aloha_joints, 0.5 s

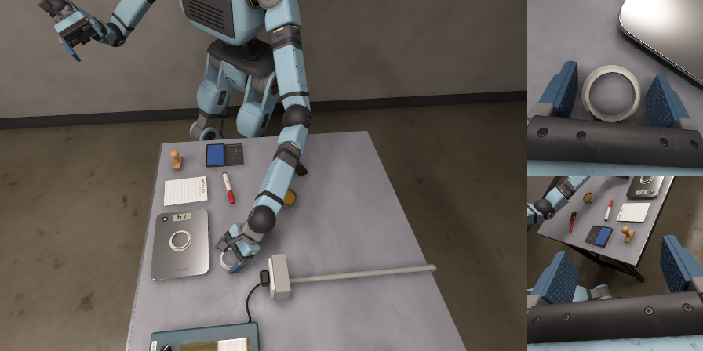R joints 44 24 -31 109 -94 69 -12, 578 -63 368, 12 92 -37, 94 -23 -26, 94. L joints 30 37 -1 53 -118 58 -49, 719 643 22, 64 -23 -74, -33 -94 0, 77. Torso joints 460. Camera 890 909 837, -47 -37 -80, -64 77 1
[0.530, 0.638, -0.023, 0.925, -2.053, 1.006, -0.856, 0.82, 0.764, 0.416, -0.532, 1.894, -1.635, 1.208, -0.211, 1.00, 0.460]

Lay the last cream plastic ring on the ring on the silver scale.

[0.526, 0.646, -0.024, 0.947, -2.055, 1.015, -0.838, 0.62, 0.764, 0.416, -0.532, 1.895, -1.635, 1.209, -0.210, 1.00, 0.460]
